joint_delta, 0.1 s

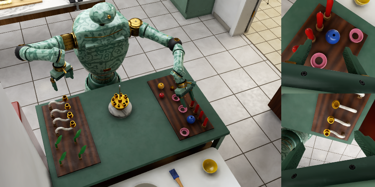R joints 143 62 -101 104 -121 141 -41, 443 -336 302, 1 -1 -100, 50 -86 1, 110. L joints 98 43 -80 74 -150 88 28, 722 360 139, 55 22 -81, 36 -93 -1, 70. Torso joints 237. Base. Camera 1548 -370 1509, -57 27 -78, 38 92 4

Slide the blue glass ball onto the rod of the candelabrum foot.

R501500500500500501500500 L514441424397497380602500 B500500500
